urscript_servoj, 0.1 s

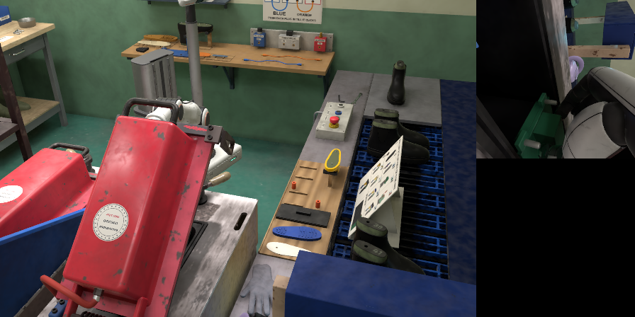R joints 64 52 48 37 49 -140, 552 -768 941, 22 -70 -68, 95 32 -3, 20, tips 22 37 176, 22 92 178, 10 64 89, -15 61 80, -31 60 72. Torso joints 400. Base. Camera 1408 -1386 1947, -53 67 -52, 79 61 -3
servoj([1.1170, 0.9146, 0.8375, 0.6531, 0.8474, -2.4461])
rq_move(218)
set_thumb([0.022, 0.037, 0.176])
set_index([0.022, 0.092, 0.178])
set_middle([0.010, 0.064, 0.089])
set_ring([-0.015, 0.061, 0.080])
set_little([-0.031, 0.060, 0.072])
set_torso([0.400])
set_base([0.000, 0.000, 0.0000])

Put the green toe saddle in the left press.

servoj([1.1173, 0.9179, 0.8389, 0.6407, 0.8479, -2.4309])
rq_move(246)
set_thumb([0.023, 0.063, 0.169])
set_index([0.026, 0.065, 0.169])
set_ring([-0.014, 0.061, 0.079])
set_little([-0.030, 0.059, 0.073])
set_base([0.000, 0.000, 0.0002])
